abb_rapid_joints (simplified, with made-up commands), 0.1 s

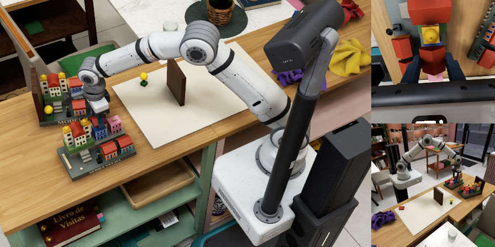R joints -47 43 83 0 54 -43, 480 457 139, 0 0 -100, 100 2 0, 42. Torso joints 530. Base. Camera -591 812 1437, 54 -36 -76, -50 -86 5
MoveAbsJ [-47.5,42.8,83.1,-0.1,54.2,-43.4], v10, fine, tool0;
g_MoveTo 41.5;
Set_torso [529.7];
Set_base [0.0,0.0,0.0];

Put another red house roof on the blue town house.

MoveAbsJ [-47.4,42.9,83.1,-0.1,54.0,-43.5], v10, fine, tool0;
g_MoveTo 31.8;
